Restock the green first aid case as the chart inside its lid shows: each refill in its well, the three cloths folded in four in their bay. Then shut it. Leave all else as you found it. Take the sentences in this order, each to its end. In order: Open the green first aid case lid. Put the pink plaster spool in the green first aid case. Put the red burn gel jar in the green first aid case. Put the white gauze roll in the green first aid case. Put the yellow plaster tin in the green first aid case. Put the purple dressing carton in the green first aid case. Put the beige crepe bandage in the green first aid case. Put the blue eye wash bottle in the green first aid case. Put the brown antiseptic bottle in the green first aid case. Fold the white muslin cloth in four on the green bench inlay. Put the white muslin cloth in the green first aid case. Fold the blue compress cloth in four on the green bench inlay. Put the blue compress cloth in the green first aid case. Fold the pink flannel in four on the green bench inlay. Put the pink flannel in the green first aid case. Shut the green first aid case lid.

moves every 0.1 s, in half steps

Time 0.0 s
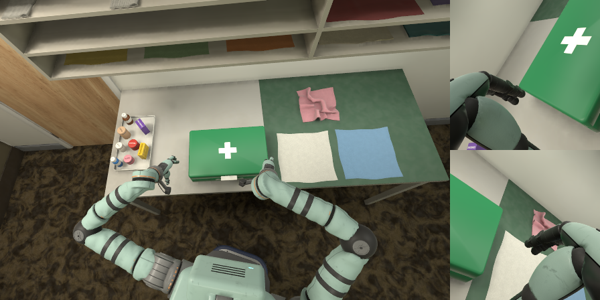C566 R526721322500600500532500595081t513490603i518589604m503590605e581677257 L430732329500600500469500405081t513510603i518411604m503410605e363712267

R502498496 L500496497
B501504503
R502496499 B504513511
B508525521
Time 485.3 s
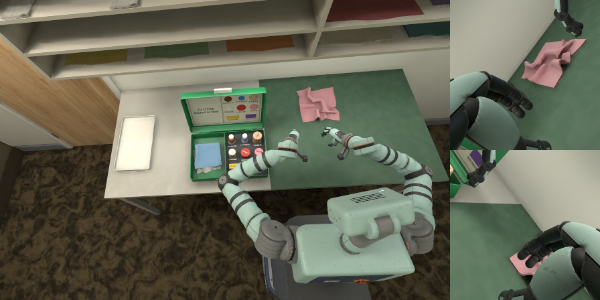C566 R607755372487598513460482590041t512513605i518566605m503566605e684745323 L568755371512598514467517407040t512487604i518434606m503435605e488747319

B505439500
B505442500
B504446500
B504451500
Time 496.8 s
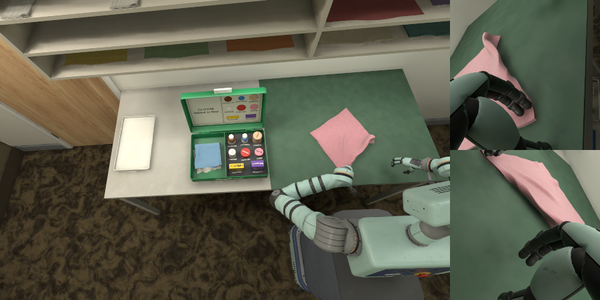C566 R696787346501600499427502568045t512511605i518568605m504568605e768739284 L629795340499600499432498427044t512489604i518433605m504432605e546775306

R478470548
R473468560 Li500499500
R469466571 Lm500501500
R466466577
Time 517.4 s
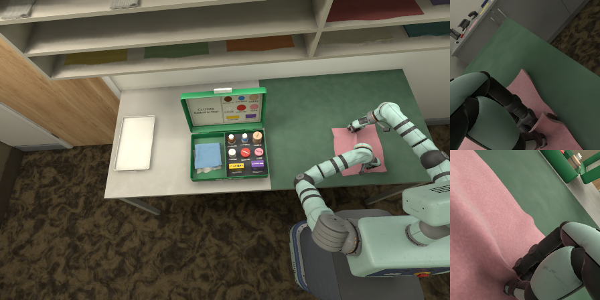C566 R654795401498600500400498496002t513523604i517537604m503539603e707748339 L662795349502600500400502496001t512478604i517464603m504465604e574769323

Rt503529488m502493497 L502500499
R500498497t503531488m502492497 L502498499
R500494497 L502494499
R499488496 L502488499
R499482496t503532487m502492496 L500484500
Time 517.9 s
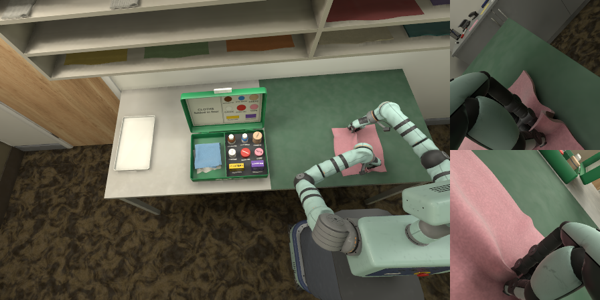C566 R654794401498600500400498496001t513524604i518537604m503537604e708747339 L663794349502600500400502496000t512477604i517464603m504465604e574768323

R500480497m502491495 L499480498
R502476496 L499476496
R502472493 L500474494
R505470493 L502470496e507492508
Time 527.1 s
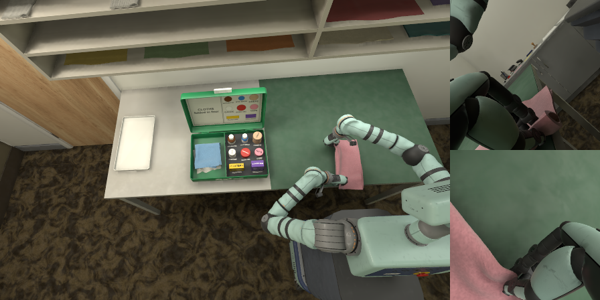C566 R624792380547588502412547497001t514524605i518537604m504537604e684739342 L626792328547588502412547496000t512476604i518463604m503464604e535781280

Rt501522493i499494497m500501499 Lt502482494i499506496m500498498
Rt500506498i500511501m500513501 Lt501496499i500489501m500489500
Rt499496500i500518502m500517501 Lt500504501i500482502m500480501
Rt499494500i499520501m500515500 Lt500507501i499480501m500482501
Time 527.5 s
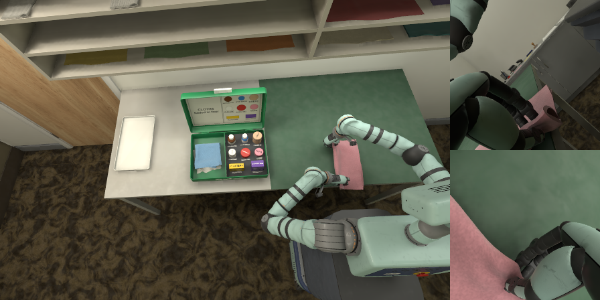C566 R624792380547588502412547497013t513525604i518550606m503550605e684739342 L626792328547588502412547496013t513475604i518450605m503450605e535781280

Rt499492500i499516499m500514500 Li499485500m500486501
Rt499496500i499506499m500507500 Li499494499m500494500
Rt500499500m500503501 Lt500501500i500499500m500499500
Ri500498500 Li500501500
Li500501500
Li500501500
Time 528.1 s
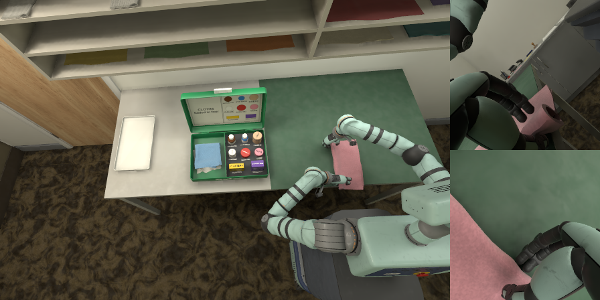C566 R624792380547588502412547497027t513520604i518559605m503559605e684739342 L626792328547588502412547496026t513480604i518441605m503442605e535781280

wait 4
L505496496
hold
L504498499
hold
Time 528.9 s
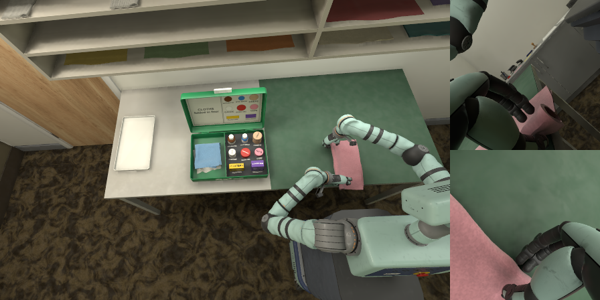C566 R624792380547588502412547497027t513520604i518559605m503559605e684739342 L627792328547588502412547496026t513480604i518441605m503442605e535781280

hold
R496498498i500502501m500499500 L497496497
R490496498i500501501m500501500 L493496498m500499500
R485494497m500501500 L490494498
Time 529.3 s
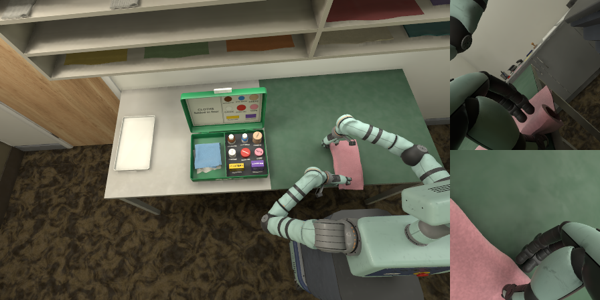C566 R623792380547588502412547497027t513520604i518560606m503558605e683739342 L626792328547588502412547496026t513480604i518441605m503441605e534781280

R480492496t500499500 L487490498t500501500i500499500
R483490496 L486488499
R487486498500500503500t500498500i500501499m500502499 L487486498t500502500i500498500m500499500
R493474498501500507500 L490478498500500506500t500501500
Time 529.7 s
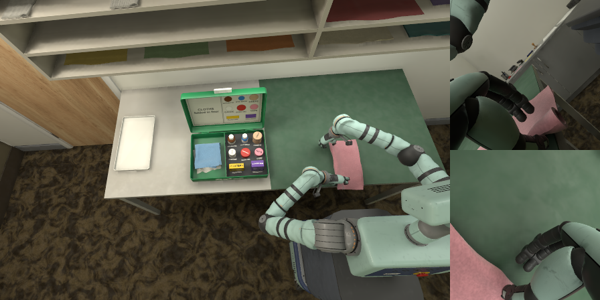C566 R618790380547589501412547497029t513519604i518560606m503560605e679737342 L623790328547588502412547496028t513481604i518440605m503441605e532779279

R496464498500500513500t500498500i500502500m500502500 L492470499499500511500t500502500i500498500m500498500
R497456497499500517500t500498500i500502500m500502500 L494464502500500516500t500501500i500499500
R502454496499500517500t500497500i500503500m500503500 L495462504500500518500t500503500i500498500m500497500
R509458498499500517500m500502500 L500464503499500520500t500502500
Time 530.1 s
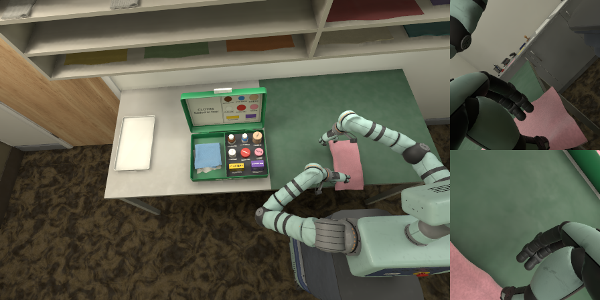C566 R617782380536593501407536497033t512517604i518562605m503563605e684736343 L620783329536593502407536496032t512483604i518438605m503438605e528772288

R514464498499500517500t500497500i500503500m500502500 L504468505499500517500t500503500i500498500m500498500
R524468498500500516500m500502500 L507470505500502516500i500498500m500498500
R536470498499500514500t500497500i500503500m500503500 L508470506499500517500t500502500i500497500m500498500
R548470501497500515500t500497500 L509472508499500517500t500503500i500497500m500497500
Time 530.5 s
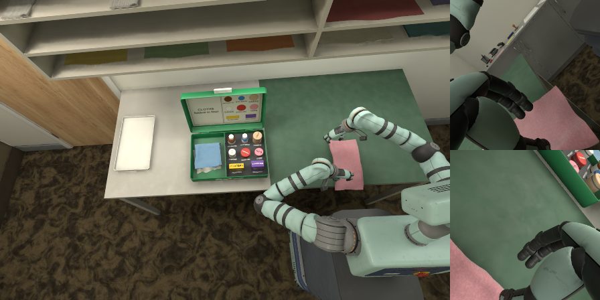C566 R622775380525597501403525497039t512514604i518565605m503565605e694736344 L621777330523597501403524496037t512485604i518436605m503436605e527764300

R559472502497500515500i500502500m500502500 L509472508500500516500e515470551
R571474500499500514500t500497500i500502500m500502500 L511472509500500516500t500503500i500497500m500497500
R578476499499500514500i500503500m500502500 L513474510499500517500
R588478501498500513500t500497500i500503500m500503500 L516476510499500517500t500503500i500497500m500497500
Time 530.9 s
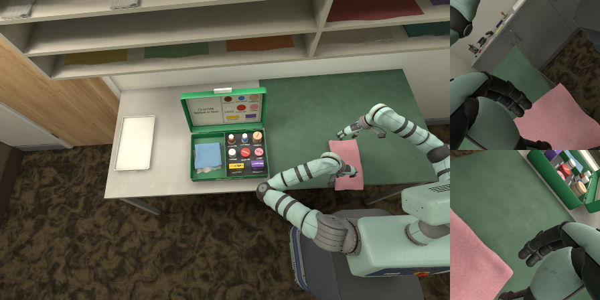C566 R636770380513599501401513497045t512511604i518568605m503568605e711738342 L622771333511599500401511496043t512488604i518433605m503433605e530756312

R592480503498500513500 L518476508500500516500
R578484502498500510500t500498500i500502500m500502500 L515480508500500513500t501503500i500498500m500497500
R557488499500500506500 L511488506501500510500i500498500
R530494498500500503500 L505492503500500506500
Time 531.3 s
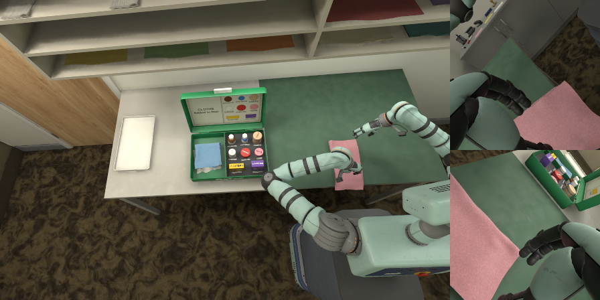C566 R653766381505600501400505497049t512509604i518570605m503570605e725739337 L625768335501600500400501496049t513491604i518430605m503430605e535749321

R509498498 Lt500501500
hold
R499496498
hold
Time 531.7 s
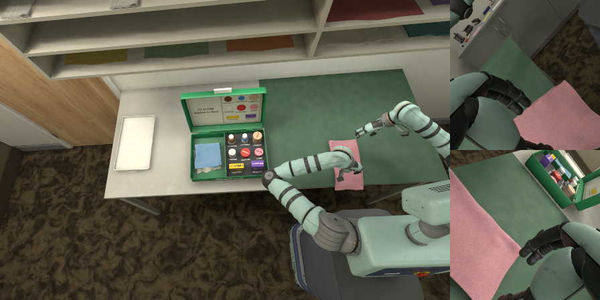C566 R654766381505600500400505497050t512508604i518571605m503570605e726739336 L625768335500600500400500496050t513492604i518429605m503429605e536748322

hold
hold
R497498497
hold
hold
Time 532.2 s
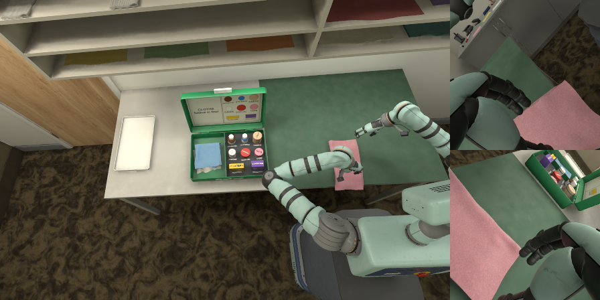C566 R654767381505600500400505497050t512508604i518571605m503570605e726739336 L626768335500600500400500496050t513492604i518429605m503429605e536748322

R502496499
hold
R502496496501502502500 L499498498502498499500
R501498492502508506500 L497498503503492495500
R500500487503516510500t501499500m500501500 L494498508503484492500
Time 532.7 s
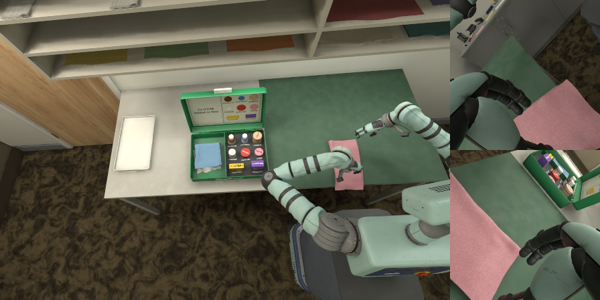C566 R654767381503600501400503500050t512508604i518571605m503570605e727740335 L625768336502600501400502493050t513492604i518429605m503429605e535749320

R500500482505522515500 L491498511505476488500
R502500477506526516500i500501500 L488500513507474486500t500501500i500499500
R502500477506528516500t500499500 L490502513507472486500e486536462
R500502479506528516500m500501500 L492502515508472485500m500499500
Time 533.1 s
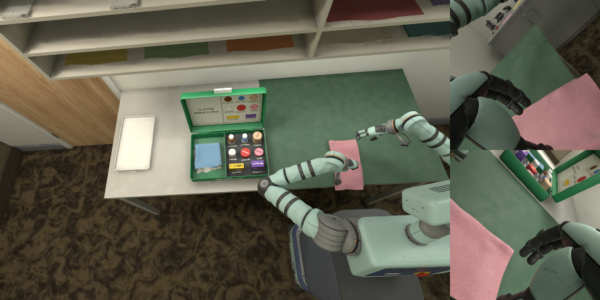C566 R654767377493600506402492519051t513508604i518571605m503571605e735746329 L623768339511599506404512474051t513492604i518429605m503429605e531755313

R499502480506528516500 L492500515508472485500t500501500
R499504480506528516500t500499500i500501500 L492502515507472486500i500499500
R497504479506526516500 L495502515507472486500
R496504477506526516500t500499500m500501500 L496502514508472485500t500501500m500499500
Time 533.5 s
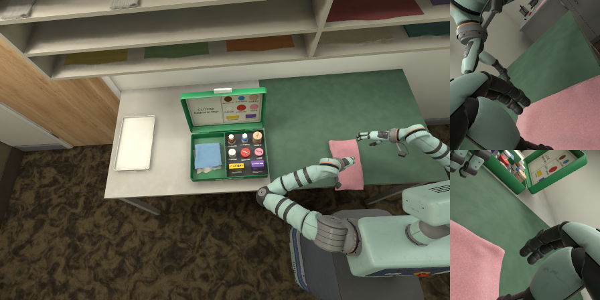C566 R653768373483598513410479538053t513507604i518572605m503572605e740752321 L622769343520597515414525455052t513493604i518428605m503428605e530762306

R496502477507528518500 L496502514508474485500
R496504477507528518500t500499500i500501500 L499502514508472485500t500501500i500499500
R495504478506526516500 L499504514507472486500
R493506480506526516500t500499500m500501500 L499504514507472486500t500501500m500499500
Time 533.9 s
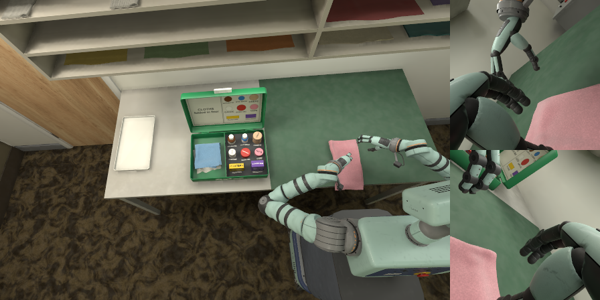C566 R652769368474594522424466555054t513506604i518573605m503573605e741761313 L622770347527593525429536440054t513494604i518427605m503428605e532771298

R492506478506528516500 L499504514508472485500e534552460
R490506477506528516500t500499500i500501500 L502506514508472485500t500501500i500499500e540552458
R488506476509528516500 L502506514508472485500
R486506478509528516500t500499500m500501500 L503504513507472486500t500501500m500499500
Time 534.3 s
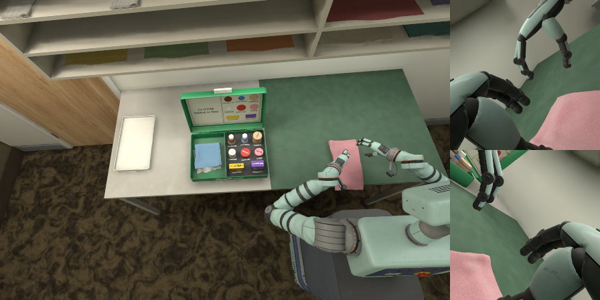C566 R649771364468589533442454568055t513506604i518573605m503573605e736775303 L622772351531588536448547429055t513494604i518427605m503427605e540781289

R486508478506528516500 L506506513507472486500
R486508478506528516500t500499500i500501500 L507508515508472485500t500501500i500499500
R485508479507528515500 L506508516510472487500
R485506479506524513500 L506506513508476488500
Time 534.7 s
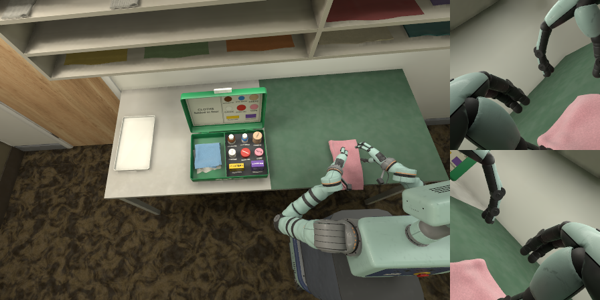C566 R646773360465583544465445575057t513505604i518574605m503574605e724787289 L623773356532582547470556422057t513495604i518426605m503426605e551789280

R487506485505518512500 L507504508505480490500
R492502491504512507500 L504502505503488495500
hold
L502498499500498500500
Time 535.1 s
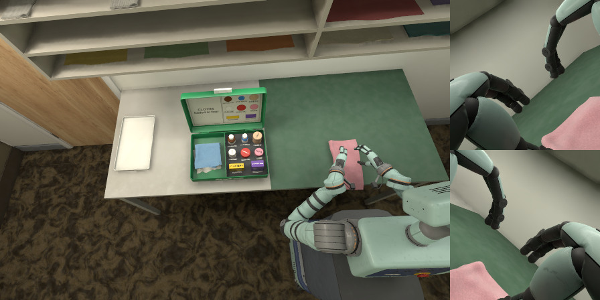C566 R644774358465580549475441577057t513505604i518574605m503574605e717791282 L624774357531580552480559422057t513495604i518426605m503426605e557792276

hold
hold
B496500500
B485499500
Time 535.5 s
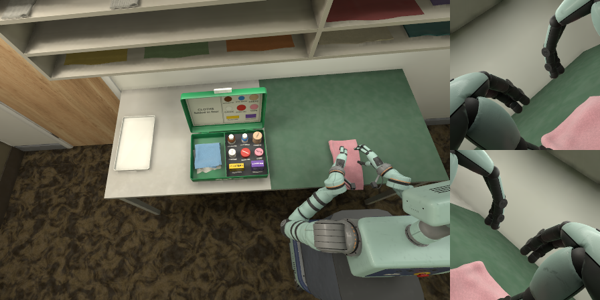C566 R644775358465580549475441577057t513505604i518574605m503574605e717791282 L624775357530580552481558421057t513495604i518426605m503426605e558792275

B470498500
B457498501
B449497501
B448497501
